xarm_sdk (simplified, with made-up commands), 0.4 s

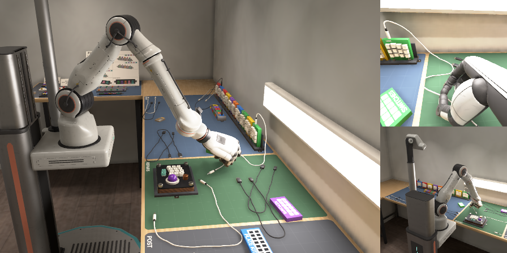R 677 -61 18, 18 50 -85, 94 -34 0, 0, tips 25 57 155, 26 74 157, 9 63 89, -15 61 80, -32 60 72. Base. Camera 350 -1356 659, 12 93 -35, 99 -13 1
arm.set_servo_cartesian([676.8, -61.4, 18.2, -179.9, -32.1, 69.9])
arm.set_gripper_position(0)
arm.move_thumb(24.7, 57.2, 154.6)
arm.move_index(26.4, 73.7, 157.5)
arm.move_middle(9.3, 63.5, 89.2)
arm.move_ring(-14.6, 61.4, 79.5)
arm.move_little(-31.7, 59.7, 72.0)
base.move(0.0, 0.0, 0.0)

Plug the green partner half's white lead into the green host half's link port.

arm.set_servo_cartesian([685.0, -58.2, 8.2, -180.3, -32.1, 69.7])
arm.move_thumb(24.7, 47.2, 154.6)
arm.move_index(25.5, 85.8, 156.5)
arm.move_middle(9.3, 63.5, 97.4)
arm.move_ring(-13.5, 56.1, 87.8)
arm.move_little(-30.6, 57.4, 79.2)
base.move(0.0, 0.2, 0.0)
